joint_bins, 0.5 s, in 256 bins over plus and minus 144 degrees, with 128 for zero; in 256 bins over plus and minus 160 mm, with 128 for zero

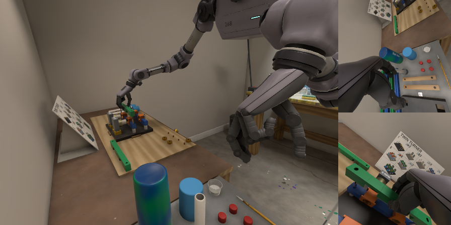R joints -7 47 87 49 -44 -3, 441 -555 173, 0 0 -100, 100 0 0, 18, tips 15 30 124, 22 63 125, 5 63 125, -12 42 56, -28 40 50. L joints 9 20 119 31 -103 -49, 450 342 298, 4 37 -93, -52 80 30, 65, tips 15 -7 125, 24 -86 125, 5 -87 125, -11 -40 66, -27 -37 60. Torso joints 796. Base. Camera 727 463 466, -49 -81 -32, -85 53 -5

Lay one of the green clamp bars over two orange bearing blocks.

128 128 127 129 128 127 9 128 128 128 128 128 128 128 128 128 128 128 128 128 128 128 128 128 128 128 128 128 172 128 128 128 128 128 128 128 128 128 128 128 128 128 128 128 128 128 128 128
